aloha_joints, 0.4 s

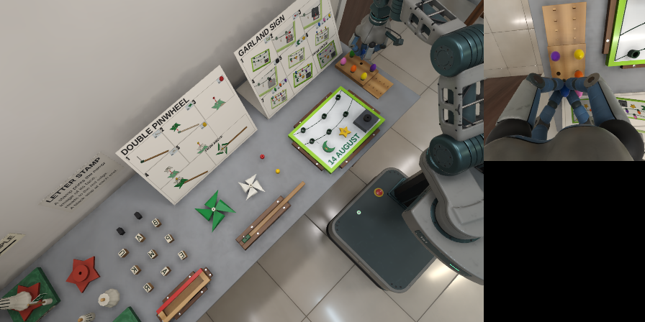R joints 116 -4 37 73 0 70 -63, -189 -584 99, 0 0 -100, 65 -76 0, 13, tips 0 -15 156, 16 0 157, 0 17 157, -16 0 157. Torso joints 520. Base. Camera 561 -275 1040, -14 -31 -94, -74 67 -11
[2.028, -0.076, 0.637, 1.270, 0.007, 1.228, -1.099, 0.08, 0.000, -0.015, 0.156, 0.016, 0.000, 0.157, 0.000, 0.017, 0.157, -0.016, 0.000, 0.157, 0.520, 0.000, 0.000, 0.000]

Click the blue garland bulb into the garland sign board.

[1.949, -0.184, 0.444, 1.502, 0.008, 1.195, -0.914, 0.00, 0.000, 0.006, 0.144, -0.015, 0.000, 0.135, 0.000, -0.014, 0.136, 0.015, 0.000, 0.135, 0.519, 0.000, 0.000, 0.000]
